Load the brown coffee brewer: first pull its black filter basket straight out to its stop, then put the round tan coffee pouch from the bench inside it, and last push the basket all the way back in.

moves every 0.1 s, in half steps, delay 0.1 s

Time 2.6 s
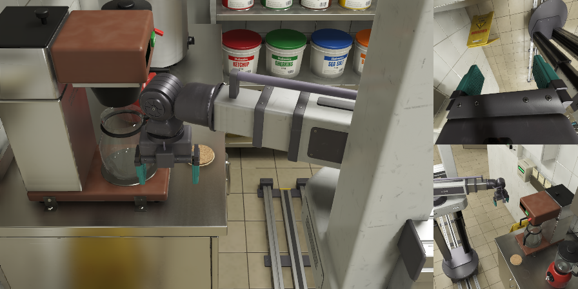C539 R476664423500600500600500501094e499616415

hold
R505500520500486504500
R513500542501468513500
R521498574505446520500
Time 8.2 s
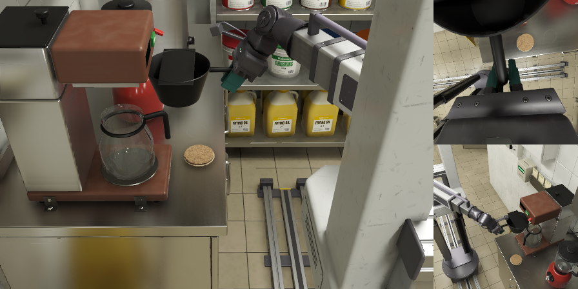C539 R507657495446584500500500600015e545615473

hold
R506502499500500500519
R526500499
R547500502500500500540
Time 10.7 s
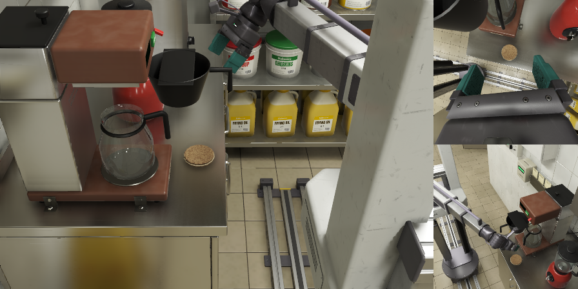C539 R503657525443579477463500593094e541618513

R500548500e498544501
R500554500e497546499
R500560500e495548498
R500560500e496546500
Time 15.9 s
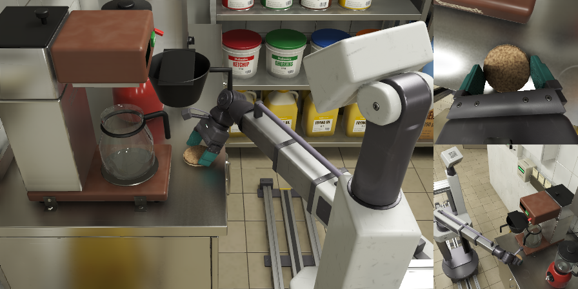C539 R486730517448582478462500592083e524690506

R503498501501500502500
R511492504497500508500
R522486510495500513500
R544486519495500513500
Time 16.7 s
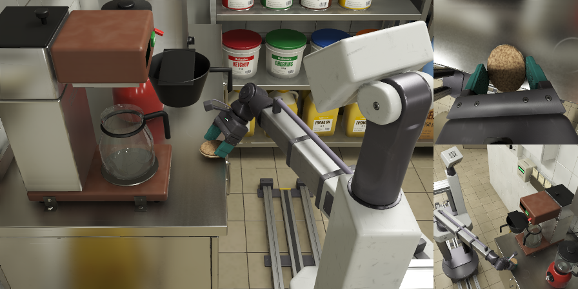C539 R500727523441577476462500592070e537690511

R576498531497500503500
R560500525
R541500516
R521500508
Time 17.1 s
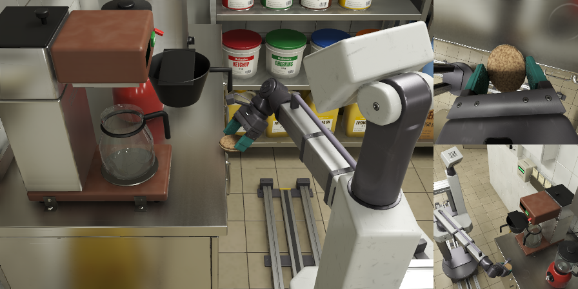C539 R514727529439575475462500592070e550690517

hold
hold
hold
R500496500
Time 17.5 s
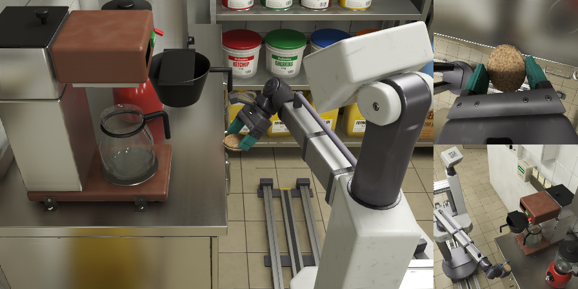C539 R516727529439575475462500592070e552690518

R500490500
R500482500e500482500
R500472500e500474500
R500462500e500464500
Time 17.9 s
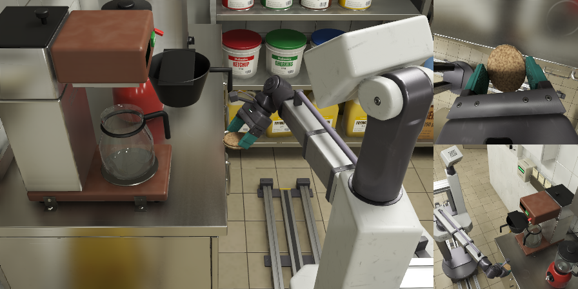C539 R516725529439575475462500592070e552688518

R500454500e500456500
R500446500e503452501
R500438500e505452502
R500440500e505452502
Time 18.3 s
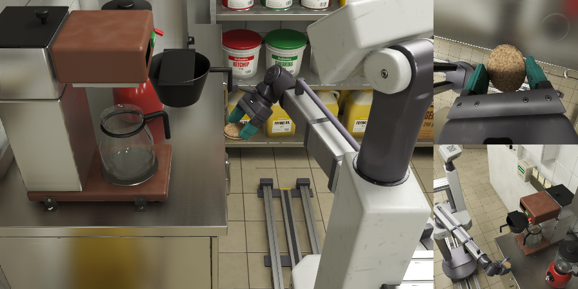C539 R516715529439575475462500592070e552680518

R500442500e503452501
R498444501e500452500
R500442500e500452500
R500442500e502452499
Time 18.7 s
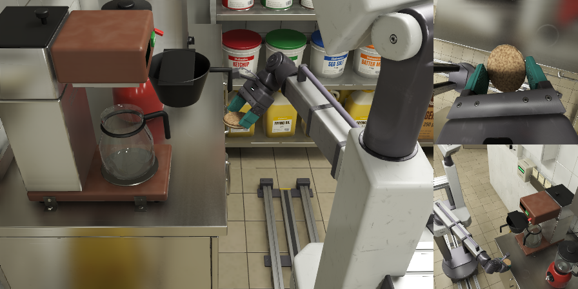C539 R515705529438574474462500592070e553670518

R500444500e502454499
R500444500e500452500
R500444500e500452500
R500444500e502452499
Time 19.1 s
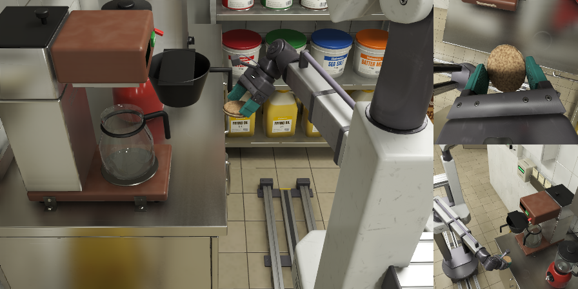C539 R516695529438574474462500592070e553660518

R500444500e500452500
R500444500e500452500
R500442500e502452499
R500444500e500452500
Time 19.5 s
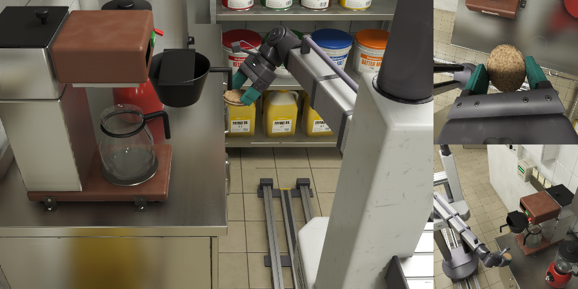C539 R516685529438574474462500592070e553650518

R500444500e500452500
R499442498e502452499
R500444500e500452500
R500444500e500452500
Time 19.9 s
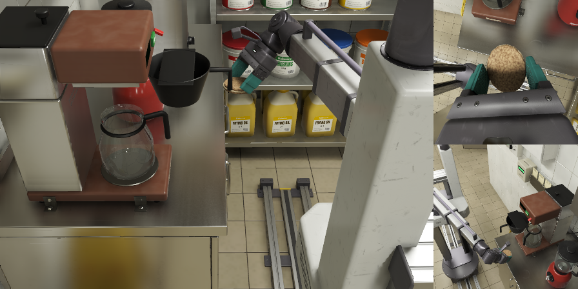C539 R516675529438574474462500592070e553640518

R500444500e500454500
R500446500e500454500
R500452500e497452499
R500464500e497460497
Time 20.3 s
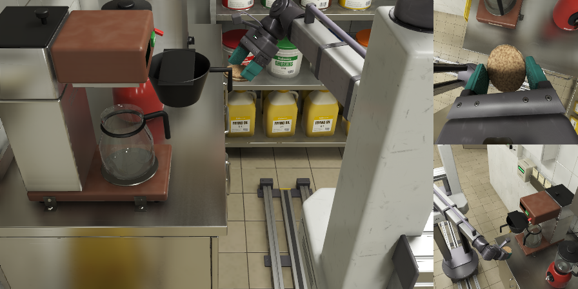C539 R516665529438574474462500592070e553630518

R500476500e497474499
R500488500
hold
hold
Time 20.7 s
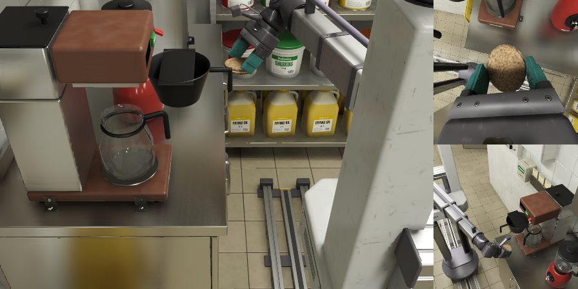C539 R516661529439575475462500592070e552624518

R506496495489512501500
R516490491476528500500
R528484485461546501500
R537478481447560500500
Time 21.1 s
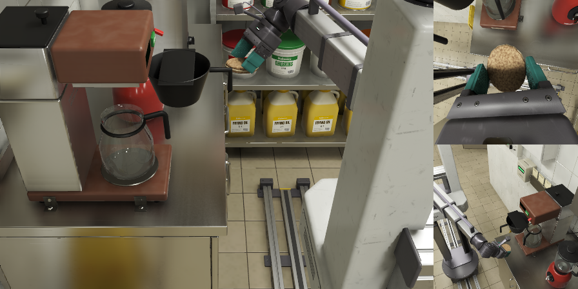C539 R518659528436573475474511596070e554624517

R542474476436566501500
R544470475430568501500
R546468475427566503500
R546468475425562504500
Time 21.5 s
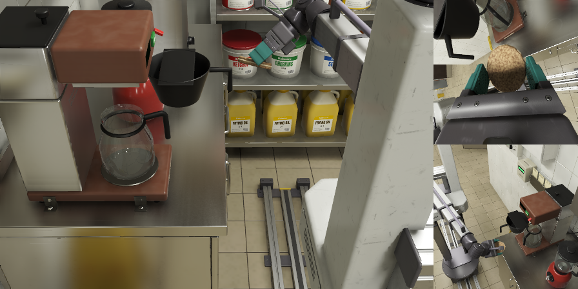C539 R526654523425562477518552583070e566624511

R544466475423560505500
R539466475421558506500
R534464473417556505500
R527462472416552508500
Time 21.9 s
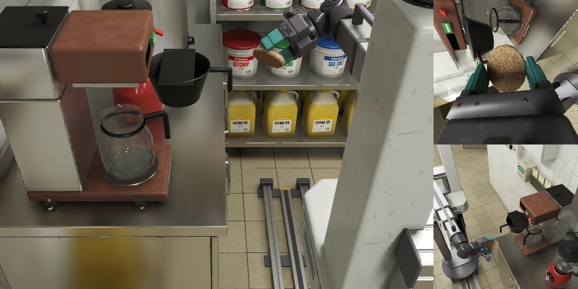C539 R535647518414548481541586531070e578624504

R517462470414548509500
R504462470415544511500
R487460466411542512500
R468460464409538513500
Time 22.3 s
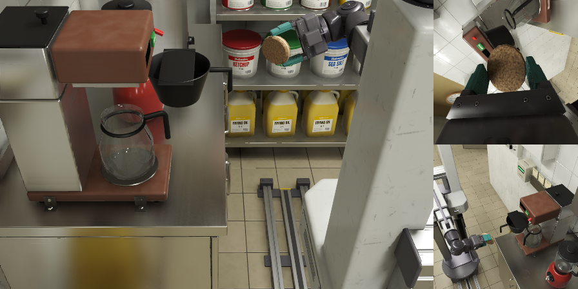C539 R537640512407533487536586463070e585624495

R440460461410534515500
R414460458415530517500
R395464458423524516500
R386468458431520517500
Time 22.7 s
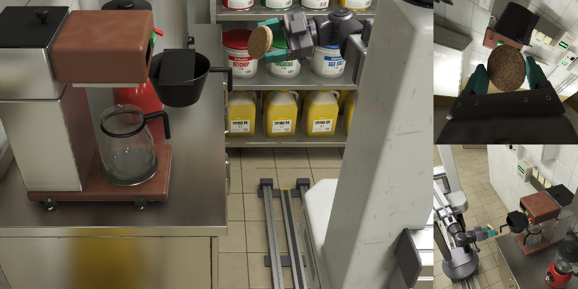C539 R524633504402518494514549414070e578624484

R388470462439516515500
R396472465445512514500
R419478473457508511500
R445486481471506509500
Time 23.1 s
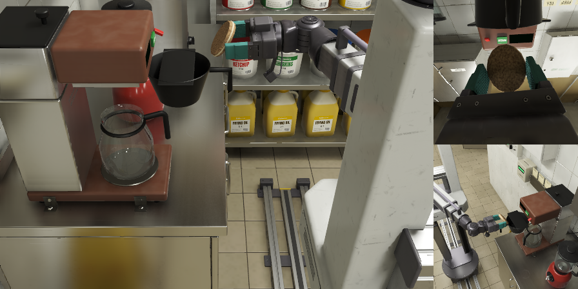C539 R503627497400506499502510401070e561624475

R471492489485504505500
hold
hold
hold
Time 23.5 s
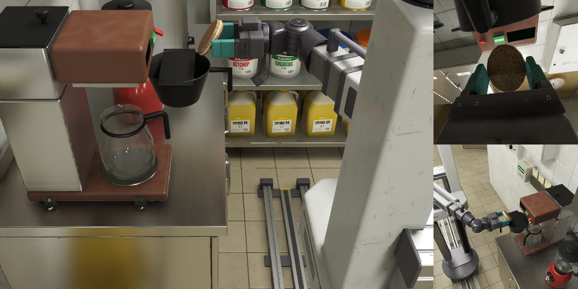C539 R497626495400503500500500400070e556624472

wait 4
R503514501500500491500
R504528500501500482500
R500536500499500478500
R491534500500500480500
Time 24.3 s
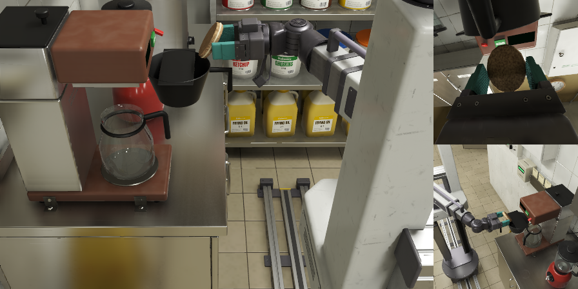C539 R498629495401510500500500400070e556624472

R485532500500500480500
R483528501501500482500
R485524500500500485500
R488520499501500488500
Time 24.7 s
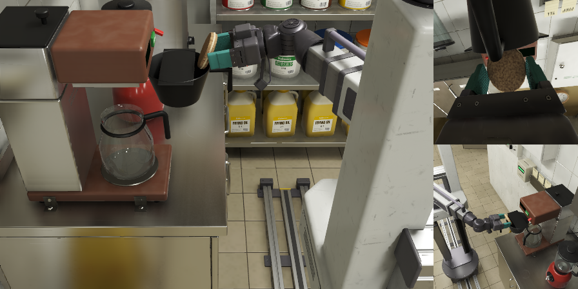C539 R495635495402521500500500400070e553624472

R493512499501500493500
R497504499501500497519
hold
hold
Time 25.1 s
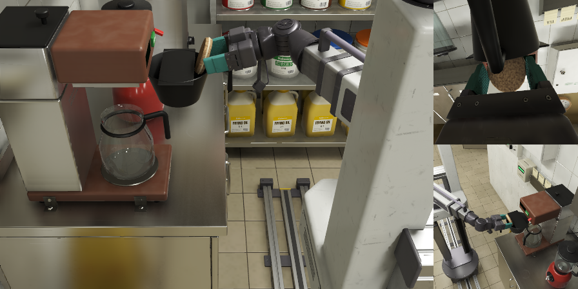C539 R494637495404527501500501400070e551624472

hold
hold
hold
hold
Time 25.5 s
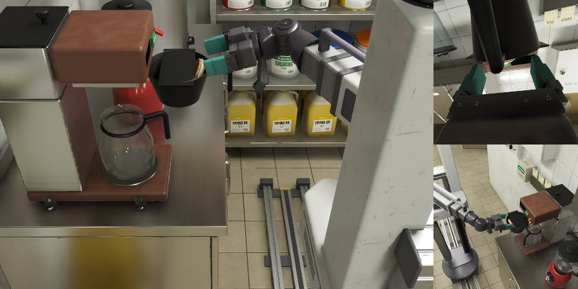C539 R494637495404527501500501400089e551624472

hold
hold
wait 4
R513510500499500494475
R527522501498500486460
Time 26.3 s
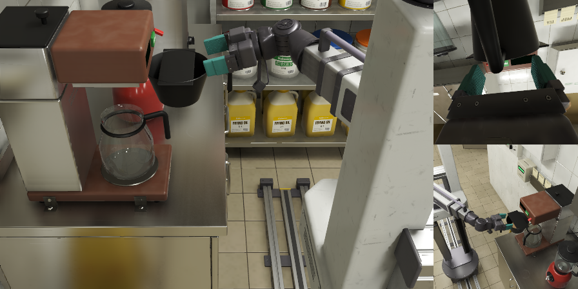C539 R494637495404527501500501400089e551624472

R538532500500500480460
R539536499500500476460
R535540499499500474500
R530540499499500474460
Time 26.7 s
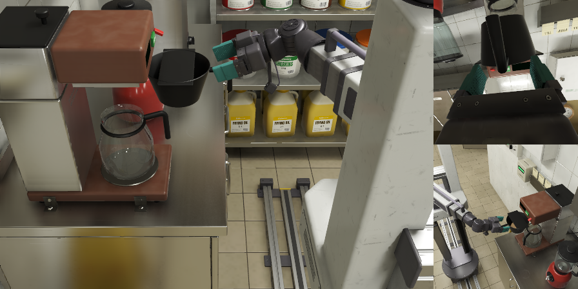C539 R500643495407538501500500400080e555624472

R527538501499500474460
R521532502501500478460
R512522501500500485500
hold
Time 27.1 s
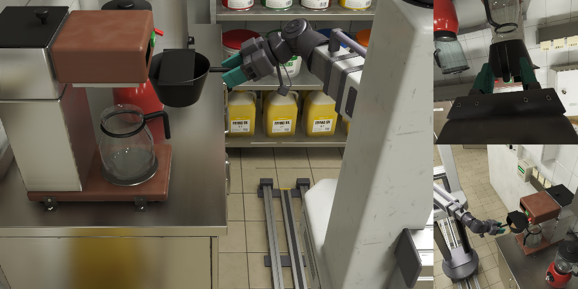C539 R506650495415553500500500400049e557624472

hold
R500500500500500500460
R500500500500500500460
R500500500500500500466
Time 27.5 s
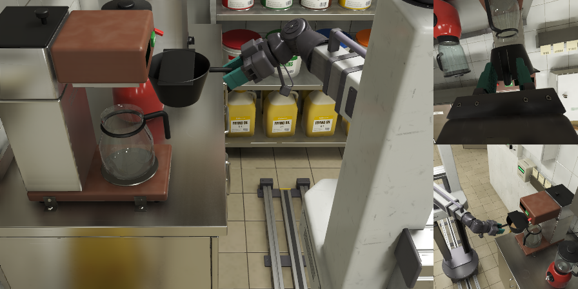C539 R506651495417555500500500400034e556624472

hold
hold
hold
R498500501
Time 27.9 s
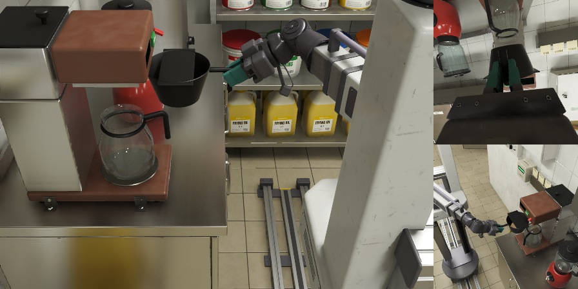C539 R506651495417555500500500400013e556624472

R483500501
R462500500
R436500501
R419500500
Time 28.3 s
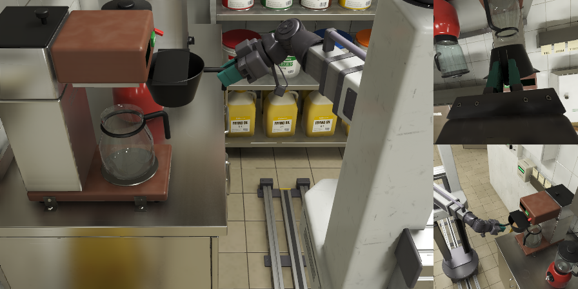C539 R501651495417555500499500400013e554624472

R406500502
R403500501
R408500501
R417500501
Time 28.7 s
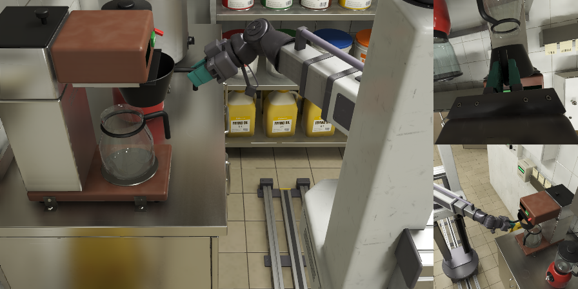C539 R483651495417555501499500400014e539624474

R436500501
R452500500
R465500501
R471500500
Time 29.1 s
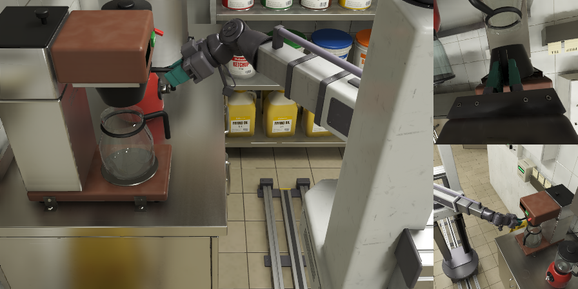C539 R471651495417555501499500400013e527624475

hold
R492500502
hold
hold
R492500502500500500519
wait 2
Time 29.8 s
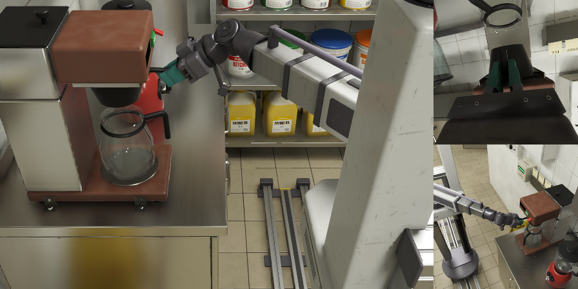C539 R469651495417555500499500400013e524624475

hold
R496500500
hold
hold
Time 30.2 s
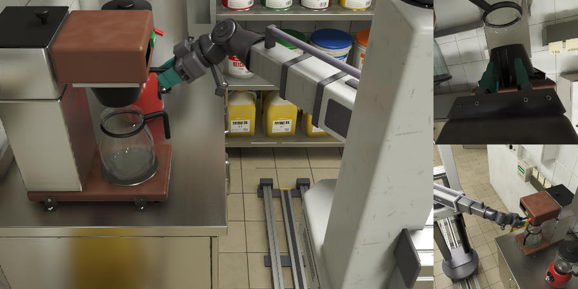C539 R467651495417555500499500400032e523624475

hold
R511500499500500500540
R529500500500500500540
R553500500500500500540
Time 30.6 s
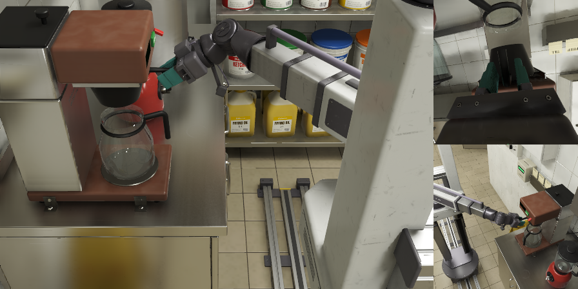C539 R468651495417555500499500400032e524624475

R575500501500500500540
R590500498500500500540
R592500499500500500540
R579500499500498500535
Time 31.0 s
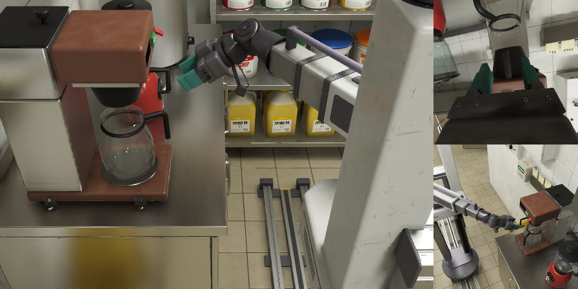C539 R482651495416555501499500400059e536624474

R559502499
R535502499
R515502500
hold
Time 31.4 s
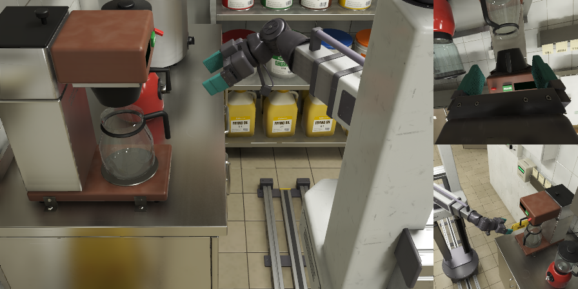C539 R495651495416555500500500400094e547624473

hold
R500500500
hold
hold
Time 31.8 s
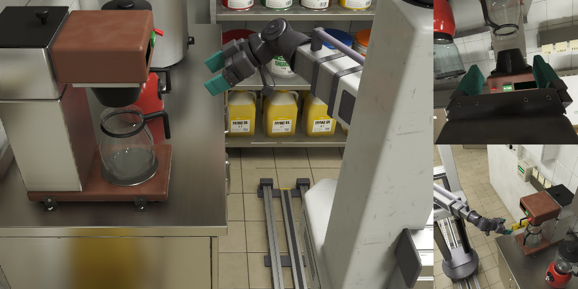C539 R495651495416555500500500400094e547624473

hold
hold
hold
hold
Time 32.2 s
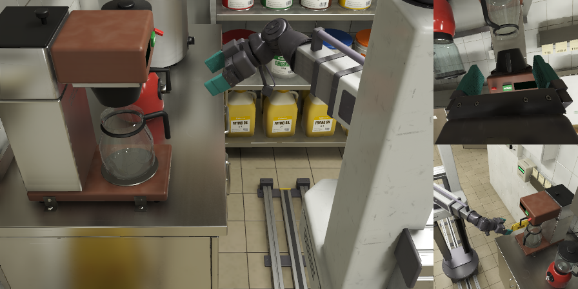C539 R495651495416555500500500400094e547624473

done
